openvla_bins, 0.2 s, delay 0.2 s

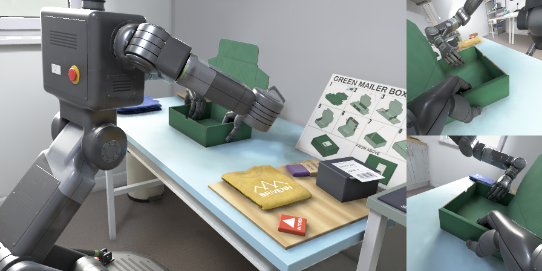R 86 5 1366, -41 90 16, -60 -39 70, 9, tips 18 34 125, 21 58 125, 4 57 124, -12 58 120, -28 63 109. L -63 -79 1568, -26 96 6, -55 -20 81, 9, tips 16 -31 125, 20 -55 124, 4 -56 123, -12 -57 121, -28 -62 109. Base. Camera 1253, 4 -94 -34

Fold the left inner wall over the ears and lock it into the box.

127 122 126 138 136 114 78 127 118 128 128 136 128 128 137 129 128 136 129 128 137 128 128 122 126 138 131 112 82 128 137 127 128 118 129 128 118 129 128 122 128 128 119 128 128 128 128
